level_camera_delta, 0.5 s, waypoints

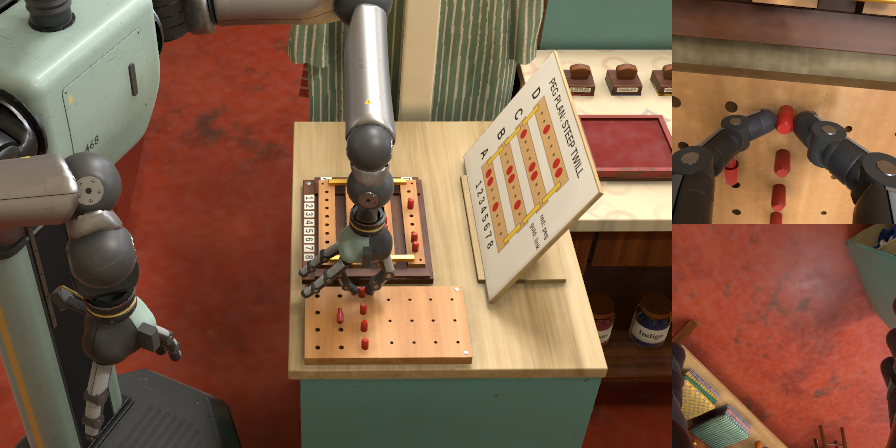R -255 1018 812, 0 100 0, 44 0 90, 126, tips 0 -75 145, 23 74 147, 0 74 147, -23 74 147. L 59 1277 1239, -3 100 0, 100 3 2, 9, tips 0 15 145, 23 -102 129, 0 -12 148, -23 -98 133. Base. Camera 1300, 1 67 74, 100 -1 0

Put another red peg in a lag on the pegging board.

R501500500499500500500t500500500i500500500m500500500r500500500 L500461506500500500491t500498498i500508507m500504498r500502502 B500500500
